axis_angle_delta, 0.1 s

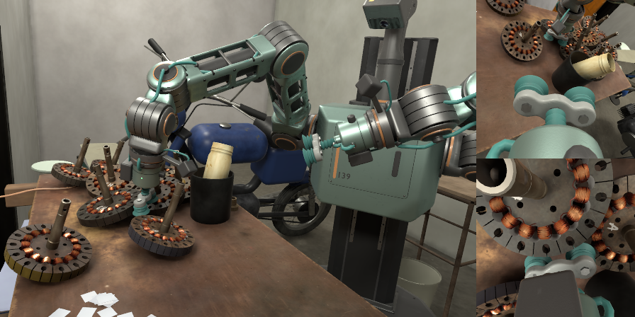R 587 -355 711, -11 -19 -97, -92 -35 17, 40. L 527 -55 869, 20 -89 -42, -89 -35 30, 40. Camera 1103 120 995, -86 -45 -24, -48 88 6

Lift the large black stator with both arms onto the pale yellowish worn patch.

right position: 0.7 -1.4 -0.2; rotation: -0.03 0.01 1.00 0.8
left position: 0.1 -0.1 0.0; rotation: 0.64 0.58 -0.50 0.1
